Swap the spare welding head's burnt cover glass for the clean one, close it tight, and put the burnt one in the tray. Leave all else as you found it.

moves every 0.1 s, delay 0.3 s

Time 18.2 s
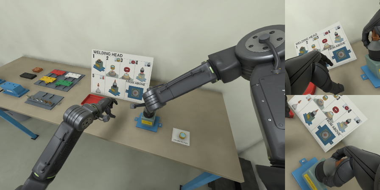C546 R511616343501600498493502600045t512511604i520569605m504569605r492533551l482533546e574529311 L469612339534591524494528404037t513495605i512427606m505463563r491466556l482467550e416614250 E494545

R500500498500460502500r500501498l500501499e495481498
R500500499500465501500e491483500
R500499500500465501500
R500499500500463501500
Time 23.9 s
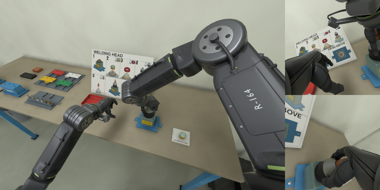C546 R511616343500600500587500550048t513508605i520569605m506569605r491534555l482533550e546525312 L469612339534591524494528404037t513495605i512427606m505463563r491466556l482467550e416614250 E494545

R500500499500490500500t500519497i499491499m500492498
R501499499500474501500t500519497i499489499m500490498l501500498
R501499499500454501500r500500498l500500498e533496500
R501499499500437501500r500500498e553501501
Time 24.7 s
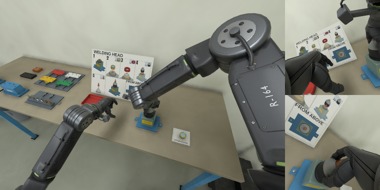C546 R512616344500600499547501588045t512510604i520567605m505568605r492534551l482533546e555523312 L469612339534591524494528404037t513495605i512427606m505463563r491466556l482467550e416614251 E494545

R502500498501427501500e565531482
R502500499501435501500t501519497r500501498l500500499e542517485
R501500499501446502500
R501500499500455502500
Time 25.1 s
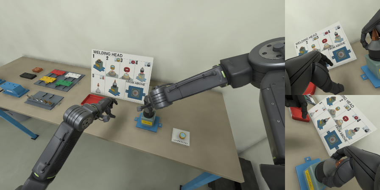C546 R511616343501600498466502594045t512510604i520568605m505568605r492534549l483534544e580532310 L469612339534591524494528404037t513495605i512427606m505463563r491466556l482467550e416614250 E494545

R501499500500460501500e495488500
R500499501501461501500e505514500
R500499501501459501500
R501499500500456501500
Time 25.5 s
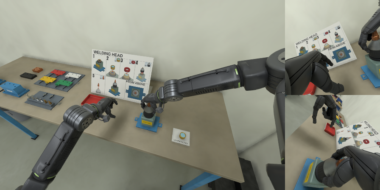C546 R511616343501600499418501557045t512511604i520568605m505569605r492535548l482534544e590534306 L469612339534591524494528404037t513495605i512427606m505463563r491466556l482467550e416614250 E494545

R501500500499449501500
R501500499499440501500e481541512
R500499499498432501500
R500499499498428501500t497518497i499489499r500501499l500501499e451523520
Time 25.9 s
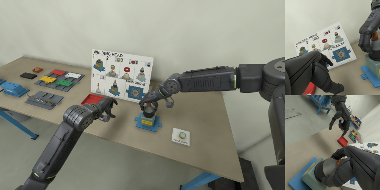C546 R511616344502600501401502514045t514510604i520568605m506568605r492535548l482534544e592541307 L469612339534591524494528404037t513495605i512427606m505463563r491466556l482467550e416614251 E494545

R500499499498440502500e452512518
R500499499499462502500
hold
hold
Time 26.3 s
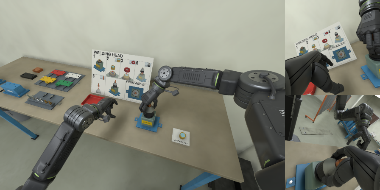C546 R512616344501600501417501444045t513511604i520568605m506569605r492535547l482534543e584553311 L469612339534591524494528404037t513495605i512427606m505463563r491466556l482467550e416614250 E494545

hold
hold
R500499499500502499500t499513499i499493500m500493499
R500499499500504499500t500504500i500498500m500498500
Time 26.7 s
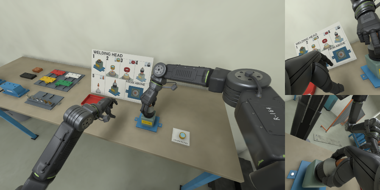C546 R511616343499600500433500426045t512511604i520568605m506569605r492536547l482535543e577554313 L469612339534591524494528404037t513495605i512427606m505463563r491466556l482467550e416614250 E494545

R500499499500506500500t500499500i500501500m500501500
R500500499500506500500t500499500i500501500m500501500
R500500499500508500500t500498500i500502500m500502500
R500500499500513500500t500498500i500502500m500502500
R500499499500528500500t501495500i500505500m500505500r500500501l500500501e522495492
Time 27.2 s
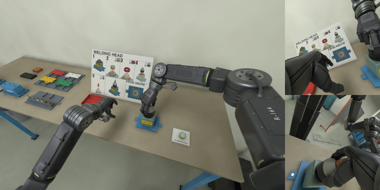C546 R511616343500600500430500428048t512509605i521569605m506570605r492536547l482535543e577553313 L469612339534591524494528404037t513495605i512427606m505463563r491466556l482467550e416614250 E494545

R500499499500545500500t501496500i499504500m500503500r500499503l500499503
R501499499500558500500i499502500r500498506l500498505e537481484 Le501500502
R501499499500563501500m499500500
R500498498500558502500r500500503l500500503e520463488
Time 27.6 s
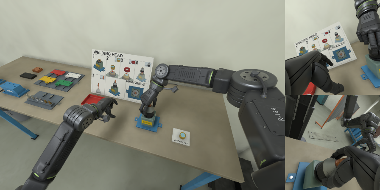C546 R511616343501600500420501439053t512507605i521572605m506573605r492536547l482535543e581553312 L469612339534591524494528404037t513495605i512427606m505463563r491466556l482467550e416614250 E494545

R499498498501551502500r500500503l500500502
R499499498501545501500t500501500r500500502
R499499498500540501500e475445500
R500499497499536501500r500500501l501500501e486471500
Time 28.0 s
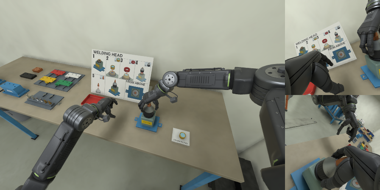C546 R511616344502600500400502501058t513504605i520574605m505575605r492534553l482533548e591545307 L469612339534591524494528404037t513495605i512427606m505463563r491466556l482467550e416614250 E494545

R500498496499533501500e505507499
R500499498500533501500e518533499
R501498501501542501500
R501498502501552500500
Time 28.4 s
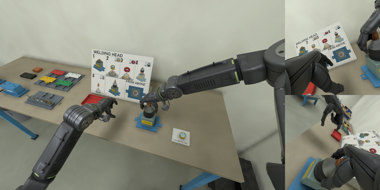C546 R512616343501600500411501546057t513505605i520574605m505575605r492534555l482533549e587529307 L469612339534591524494528404037t513495605i512427606m505463563r491466556l482467550e416614250 E494545

R500498501502561500500
R499498500502565500500e469513516
R498499499502566500500e453496519
R499499499501566500500e435478519
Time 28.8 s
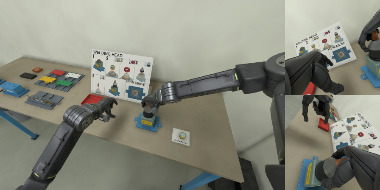C546 R511616343501600498439502580057t513505605i520574605m505575605r492534555l482533550e591539307 L469612339534591524494528404037t513495605i512427606m505463563r491466556l482467550e416614250 E494545

R499499499500566499500e425464514
R500499499500566498500e419459507
R501499499500566498500e417461499
R501498499501565498500e422467493
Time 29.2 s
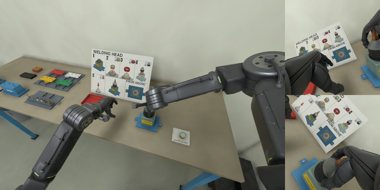C546 R511616343499600499508501600057t513505605i520574605m505575605r492534555l482533550e579540312 L469611339534591524494528404037t513495605i512427606m505463563r491466556l482467550e416614251 E494545

R501497499501550498500e441478492
R500497499501530499500
hold
hold
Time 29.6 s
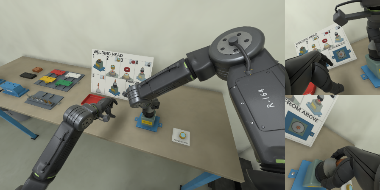C546 R512616343499600499573501569057t513505605i520574605m505575605r492534555l482533550e554527313 L469611339534591524495528404037t513495605i512427606m505463563r491466556l482467550e416614251 E494545

hold
hold
hold
R501499499500499500500t500501500i500499500m500498500
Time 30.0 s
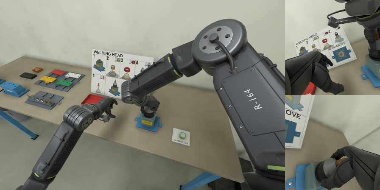C546 R511616343500600500588500548057t513505605i520574605m505575605r492534555l482533550e546525312 L469612339534591524494528404037t513495605i512427606m505463563r491466556l482467550e416614250 E494545

R501499499500497500500t500505500i500496500m500495500
R501499499500496500500i500496500
R501499499500496500500t500504500i500496500m500495500
R501499499500496500500t500499500i500496500m500495500
R501499499500495500500i500495500m500498500
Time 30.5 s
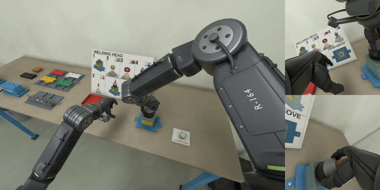C546 R511616343500600500587500549052t513507605i520572605m505571605r492534555l482533550e546525312 L469612339534591524494528404037t513495605i512427606m505463563r491466556l482467550e416614250 E494545

R501499499500493500500i500499500m501500500
R500499499500487500500t500507500i500498500m500497499
R500500499500469500500t500515499i500495500m500493499r500500498l500500498
R500500498500450500500t501520498i499491499m500491498e537498501
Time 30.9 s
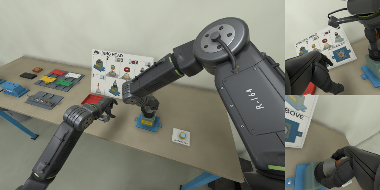C546 R512616343500600500585500553049t513507605i520568606m505569606r492534555l482533550e546524311 L469612339534591524494528404037t513495605i512427606m505463563r491466556l482467550e416614250 E494545

R501500498500435500500m500491498r500500497e556503501
R501500498499429501500t500519497i499490499m500489498l501500498e575517501
R501500498500427501500r500500498e586531497
R501499498500426501500r500500498l500500498e588543491
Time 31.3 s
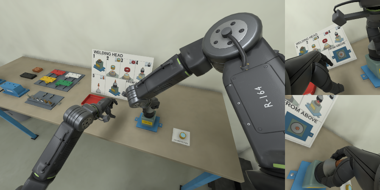C546 R512616344500600500560500580046t514510605i520568606m505568605r492534554l482533548e551522311 L469612339534591524494528404037t513495605i512427606m505463563r491466556l482467550e417614251 E494545

R502499498501426501500r500500498l500500498e580540484
R502500498501427501500e561529482
R502500499501437501500r500500498l500500498e537513486
R501500499500448502500
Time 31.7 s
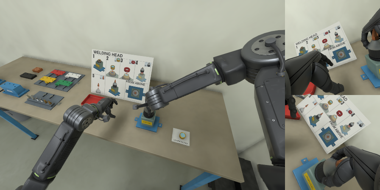C546 R511616343501600498482502598045t514510605i520568606m504568605r492534551l483533546e575529311 L469612339534591524494528404037t513495605i512427606m505463563r491466556l482467550e416614250 E494545

R502500499500457502500
R501500500500461501500t498517497i499489498r499501499l500501499e497493500
R501499501501461501500
R501499501500459501500
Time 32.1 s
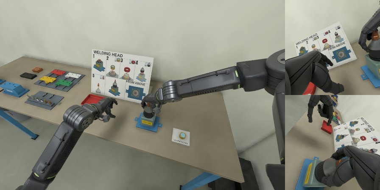C546 R511616343501600499423501564045t514511605i520568606m504568605r492534549l482533544e590535306 L469612339534591524494528404037t513495605i512427606m505463563r491466556l482467550e416615250 E494545

R502499500499456501500
R502500500499447501500t499519497i498491499m501490498r500501499l500501499
R502500500499438501500
R501499499499431501500e464533517
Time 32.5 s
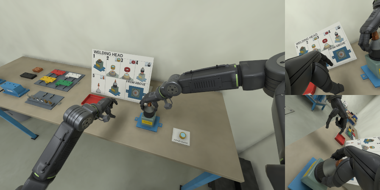C546 R511616343502600501403501524045t513510604i520567605m505567605r491534548l482534543e592537307 L469612339534591524494528404037t513495605i512427606m505463563r491466556l482467550e416614251 E494545

R501499499498429501500e450518520
R500499499498445501500t497517497i499488498m500488497r500501499
R500499499499467501500
R500499499499486501500
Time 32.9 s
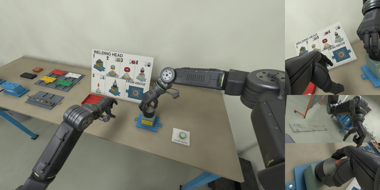C546 R512616344501600501409502458045t514511604i520569605m505569605r491535547l482535542e588551309 L469612339534591524495528404037t513495605i512427606m505463563r491466556l482467550e416614251 E494545

hold
hold
hold
R500499500500502500500t500511499i499494500m501493499
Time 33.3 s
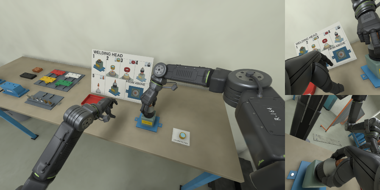C546 R512616343500600500432500427045t513510604i521567605m505568605r492536547l482535542e578554313 L469612339534591524494528404037t513495605i512427606m505463563r491466556l482467550e416614250 E494545

R500499500500504500500t500502500i500499500m500499500
R500499500500506500500t500499500i500501500m500501500
R500499500500507500500t500499500i500501500m499501500
R500499499500509500500t500498500i499502500m500501500
R500499499500513500500t500497500i499502500m500502500e508495498
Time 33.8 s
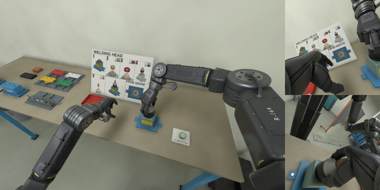C546 R511616343500600500432500427046t513510604i521568605m505569605r492536547l482535542e577554313 L469612339534591524494528404037t513495605i512427606m505463563r491466556l482467550e416614250 E494545

R500500499500528500500t500495500i499504500m500505500r500499502l500499502
R501500499500545500500t500497500m500504500r500499503l500498504
R501499499500558500500m500502500r500498506l500499503e537482484 Le499500501
R501498498500563501500r500500504l501499505
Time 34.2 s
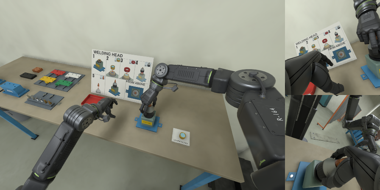C546 R511616343500600500425500434051t513507604i521571605m505571605r492536547l482535542e580553312 L469612339534591524494528404037t513495605i512427606m505463563r491466556l482467550e416614250 E494545

R500498498500559501500r500500502e519462488
R499498498500552502500r500500502
R498499499500546502500
R499499498500540501500l500500501e474445500
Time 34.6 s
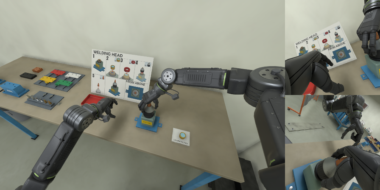C546 R512616344502600501401502484057t512505604i520574605m505574605r492534552l482533546e590548308 L469612339534591524494528404037t513495605i512427606m505463563r491466556l482467550e416614250 E494545

R499499496499536501500r500500502l500500501e486471500
R500498496499533501500e506506499
R500499498500534501500e519533499
R501498501501543501500
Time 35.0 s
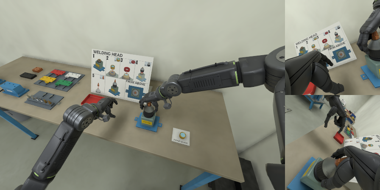C546 R511616344501600500408501539057t512504604i520574605m505574605r492534554l482533549e588531307 L469611339534591524494528404037t513495605i512427606m505463563r491466556l482467550e416614251 E494545

R501499502501553500500
R500498502502561500500e484524512
R499498501502565500500e466511517
R498499499501566500500e451494519
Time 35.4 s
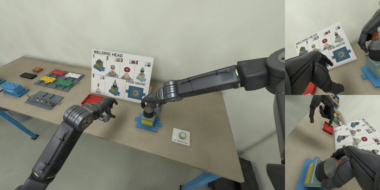C546 R511616343501600498429502571057t512504604i520574605m505574605r492534555l482533550e591536306 L469612339534591524494528404037t513495605i512427606m505463563r491466556l482467550e416614251 E494545

R499499499501566500500e435476518
R500499499501566499500e424464513
R500499499501566498500e418459506
R501498499500566498500e417461498
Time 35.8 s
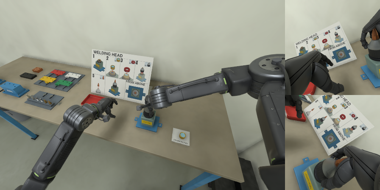C546 R511616343499600499491501600057t512504604i520574605m505574605r492534555l482533550e583541311 L469612339534591524494528404037t513495605i512427606m505463563r491466556l482467550e416614251 E494545

R501497499500564498500e422470493
R500497499500548498500e443480492
R499497499500528499500
R500498499
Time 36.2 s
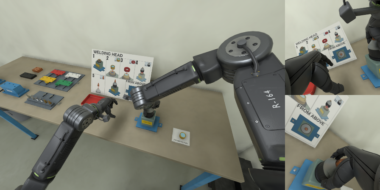C546 R511616343499600499560501580057t512504604i520574605m505574605r492534555l482533550e559529314 L469612339534591524495528404037t513495605i512427606m505463563r491466556l482467550e416614251 E494545

R501499499500504500500
R502499499
hold
hold
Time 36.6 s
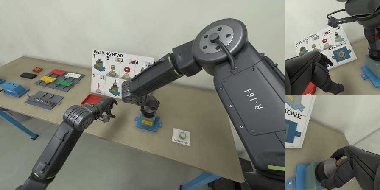C546 R511616343500600500588500548057t512504604i520574605m505574605r492534555l482533550e546525312 L469612339534591524495528404037t513495605i512427606m505463563r491466556l482467550e416614250 E494545

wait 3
R502499499
hold
hold
R501500499
hold
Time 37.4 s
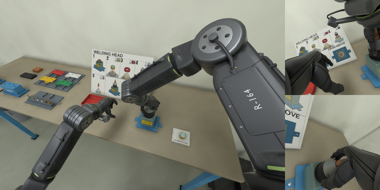C546 R511616343500600500588500547057t512504604i520574605m505574605r492534555l482533550e545524312 L469612339534591524494528404037t513495605i512427606m505463563r491466556l482467550e416614250 E494545

hold
R501499499500498500500t500505500i500495500m500495500
R501499499500497500500
R501499499500496500500t500505500i500495500m500495500
R501499499500495500500t500499500i500495500m500495500
R501499499500495500500t500499500i500495500m500495500
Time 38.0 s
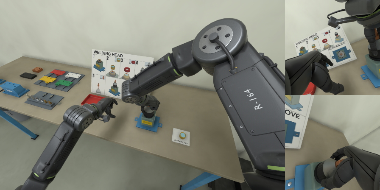C546 R512616343500600500588500548053t513506604i520572605m505572605r492534555l482533550e546524312 L469612339534591524494528404037t513495605i512427606m505463563r491466556l482467550e416614250 E494545

R501499499500495500500i500495500m501500500
R500500498500493500500t500508500i500498500m500498499
R500500498500488500500t500516499i499496500m500495499r500500498l500500498
R500500498500470500500t501521497i499493499m500491498e517494499
